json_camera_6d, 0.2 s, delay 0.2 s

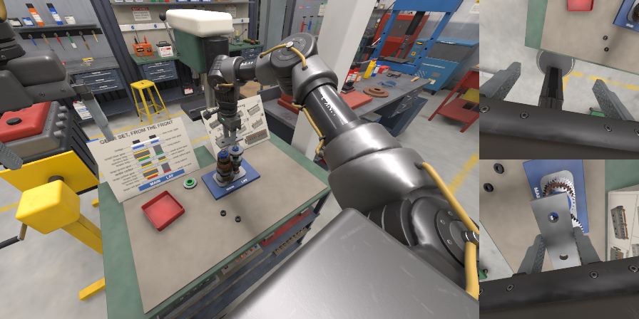R -43 -88 753, 0 73 68, -55 -57 61, 43. L -277 -23 274, 0 73 68, 82 -39 42, 110. Base. Head -35 43. Camera 724, 0 -73 -68
{"right": {"position": [-0.043, -0.088, 0.753], "rotation": [-0.833, 0.376, -0.406, -0.554, -0.570, 0.608], "gripper": 0.043}, "left": {"position": [-0.277, -0.023, 0.274], "rotation": [-0.573, -0.558, 0.600, 0.819, -0.391, 0.420], "gripper": 0.110}, "base": [0.000, 0.000, 0.000], "head": [-0.610, 0.749]}

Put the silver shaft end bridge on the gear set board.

{"right": {"position": [0.006, -0.033, 0.704], "rotation": [-0.833, 0.375, -0.407, -0.553, -0.568, 0.609], "gripper": 0.034}, "left": {"position": [-0.277, -0.023, 0.274], "rotation": [-0.573, -0.559, 0.599, 0.819, -0.390, 0.420], "gripper": 0.110}, "base": [0.000, 0.000, 0.000], "head": [-0.610, 0.749]}
